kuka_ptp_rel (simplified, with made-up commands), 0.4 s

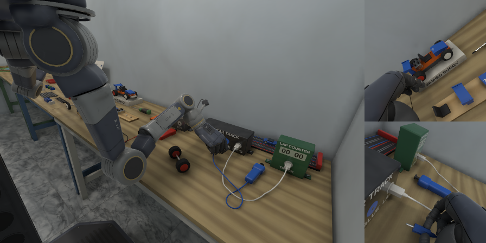R joints 41 20 -43 91 -30 -94 94, 485 -384 28, 25 -10 -96, -4 -99 9, 0, tips 17 35 106, 18 56 108, 6 45 61, -10 44 55, -22 42 50. L joints 80 53 -36 85 55 -94 -26, 427 538 196, 0 0 -100, -100 0 0, 96, tips 15 12 123, 21 -106 124, 4 -106 125, -13 -107 122, -28 -104 102. Torso joints 584. Base. Camera -59 -620 414, 72 56 -41, 62 -78 4

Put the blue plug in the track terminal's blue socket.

R: PTP_REL {A1 -3.06, A2 3.95, A3 0.93, A4 -4.36, A5 1.99, A6 -0.98, A7 2.25}
R: GRIP(0.0)
